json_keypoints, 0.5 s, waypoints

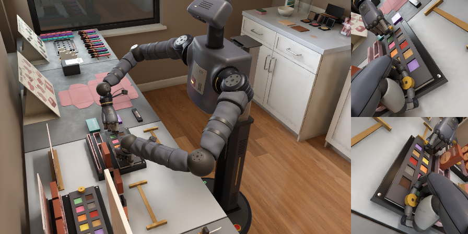R 471 -210 38, 0 0 -100, 5 100 0, 10, tips 17 29 106, 18 64 106, 7 44 72, -10 40 64, -21 39 58. L 472 47 39, -1 0 -100, 1 100 0, 11, tips 17 -29 106, 17 -66 107, 7 -44 73, -10 -40 65, -21 -39 59. Base. Camera 726 1104 1019, -34 -75 -56, -91 41 1
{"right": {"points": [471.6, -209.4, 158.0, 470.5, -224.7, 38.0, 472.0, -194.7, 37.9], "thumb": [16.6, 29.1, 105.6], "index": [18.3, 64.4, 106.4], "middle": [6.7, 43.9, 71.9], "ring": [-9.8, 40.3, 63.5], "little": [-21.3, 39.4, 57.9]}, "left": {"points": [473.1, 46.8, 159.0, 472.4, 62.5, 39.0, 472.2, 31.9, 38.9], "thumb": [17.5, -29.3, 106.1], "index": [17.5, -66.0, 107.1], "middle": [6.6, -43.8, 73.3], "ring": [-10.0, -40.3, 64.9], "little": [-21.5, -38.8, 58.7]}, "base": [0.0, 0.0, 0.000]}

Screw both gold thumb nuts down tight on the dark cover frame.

{"right": {"points": [471.0, -208.9, 159.2, 470.0, -219.5, 39.2, 471.9, -199.5, 39.1], "thumb": [20.0, 50.6, 95.5], "index": [21.6, 45.3, 96.3], "middle": [6.7, 43.9, 66.1], "ring": [-9.8, 40.3, 59.3], "little": [-20.7, 39.6, 54.4]}, "left": {"points": [472.9, 47.1, 159.5, 473.1, 57.0, 39.5, 472.1, 37.0, 39.5], "thumb": [19.8, -50.3, 95.5], "index": [21.1, -44.9, 96.6], "middle": [6.6, -43.9, 67.1], "ring": [-9.9, -40.0, 59.1], "little": [-19.9, -38.8, 54.3]}, "base": [0.1, 0.0, 0.000]}
